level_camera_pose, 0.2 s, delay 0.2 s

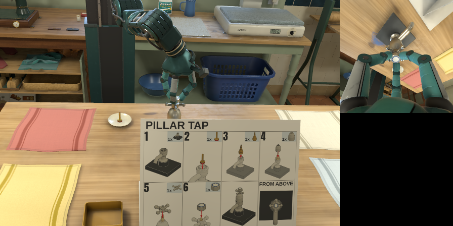R 51 498 840, -1 100 0, -95 -1 -31, 19, tips 0 -20 150, 14 8 151, -15 8 150. Base. Camera 716, 4 55 83, 100 -7 0
R513625460499600500405499469019t500500500i500500500m500500500 B500500500

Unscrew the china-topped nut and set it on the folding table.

R513625460500600501431500428006t500499500i501500500m499500500
